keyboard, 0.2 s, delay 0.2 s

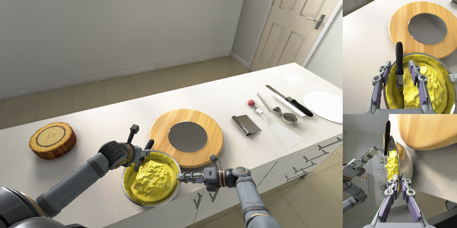R 44 700 335, -94 30 15, 30 95 -4, 7. L -125 629 420, 20 78 59, 95 0 -32, 46. Camera 1676, 0 70 71, 100 0 0

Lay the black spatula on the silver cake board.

R> x7 L> d1 f14 w4
